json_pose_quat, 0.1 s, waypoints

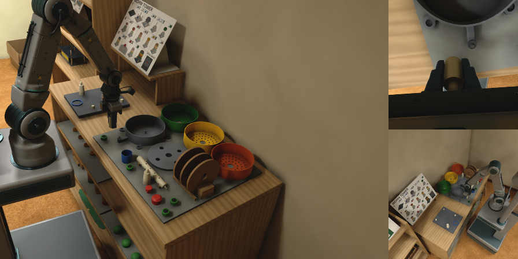R 383 101 89, 0 -1 -100, 7 -100 1, 27. Camera 21 -1099 942, 45 69 -57, 87 -48 11
{"arm": {"position": [0.383, 0.101, 0.089], "rotation": [0.003, 0.999, 0.034, 0.000], "gripper": 0.027}}

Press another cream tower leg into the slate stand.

{"arm": {"position": [0.407, 0.177, 0.087], "rotation": [0.000, 0.999, 0.032, -0.004], "gripper": 0.015}}
